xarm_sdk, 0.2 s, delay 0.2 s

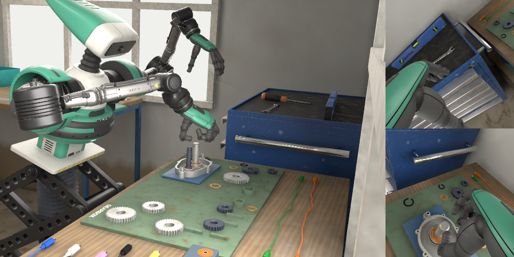R 518 -45 97, -17 26 -95, 84 53 0, 20, tips 17 22 106, 17 72 108, 6 43 74, -10 41 66, -22 39 60. L 379 330 266, 0 0 -100, -100 0 0, 96, tips 15 12 123, 21 -106 124, 4 -106 125, -13 -107 122, -28 -104 102. Base. Camera 962 -1169 422, -37 90 -23, 92 39 5
right.set_servo_cartesian([517.6, -44.9, 97.5, -179.7, -18.0, 122.2])
right.set_gripper_position(179)
right.move_thumb(17.0, 22.2, 106.2)
right.move_index(16.7, 71.5, 107.6)
right.move_middle(6.2, 43.4, 74.0)
right.move_ring(-10.3, 40.5, 66.4)
right.move_little(-21.7, 38.9, 59.6)
left.set_servo_cartesian([379.4, 329.9, 265.8, 180.0, 0.0, -90.0])
left.set_gripper_position(850)
left.move_thumb(15.0, 12.0, 123.1)
left.move_index(21.1, -105.7, 124.2)
left.move_middle(4.0, -106.2, 125.3)
left.move_ring(-12.5, -106.9, 121.5)
left.move_little(-28.1, -104.4, 102.2)
base.move(0.0, 0.0, 0.0)

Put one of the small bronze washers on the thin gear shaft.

right.set_servo_cartesian([574.1, -92.2, 95.5, -176.9, -14.3, 100.7])
right.set_gripper_position(178)
right.move_thumb(17.0, 22.5, 106.2)
right.move_index(16.6, 71.5, 107.1)
right.move_middle(6.2, 43.6, 73.9)
right.move_ring(-10.3, 40.6, 66.0)
right.move_little(-21.0, 39.7, 59.2)
left.set_servo_cartesian([379.3, 329.7, 265.6, 180.0, 0.0, -90.0])
